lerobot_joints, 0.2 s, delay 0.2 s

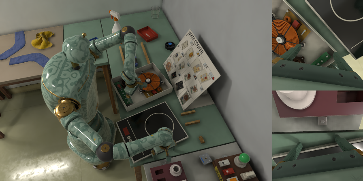R joints 101 42 -90 69 -125 104 -125, 634 -328 18, 4 -1 -100, -87 -49 -3, 110. L joints 131 10 -106 107 -102 94 36, 445 9 110, 15 9 -98, -45 -88 -15, 110. Torso joints 223. Base. Camera 570 -759 1159, -10 60 -79, 99 10 -5
{"right_j1.pos": 100.6, "right_j2.pos": 42.0, "right_j3.pos": -89.6, "right_j4.pos": 68.6, "right_j5.pos": -125.4, "right_j6.pos": 103.8, "right_j7.pos": -125.1, "right_grip.pos": 100, "left_j1.pos": 131.4, "left_j2.pos": 10.0, "left_j3.pos": -106.2, "left_j4.pos": 106.7, "left_j5.pos": -102.4, "left_j6.pos": 93.5, "left_j7.pos": 35.8, "left_grip.pos": 100, "t1.pos": 222.8, "forward.pos": 0.0, "left.pos": 0.0, "turn_left.pos": 0.0}

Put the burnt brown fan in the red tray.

{"right_j1.pos": 100.6, "right_j2.pos": 42.0, "right_j3.pos": -89.6, "right_j4.pos": 68.6, "right_j5.pos": -125.5, "right_j6.pos": 103.8, "right_j7.pos": -125.1, "right_grip.pos": 100, "left_j1.pos": 133.0, "left_j2.pos": 12.5, "left_j3.pos": -106.9, "left_j4.pos": 113.6, "left_j5.pos": -105.9, "left_j6.pos": 95.7, "left_j7.pos": 55.5, "left_grip.pos": 100, "t1.pos": 222.9, "forward.pos": 0.1, "left.pos": 0.0, "turn_left.pos": 0.0}
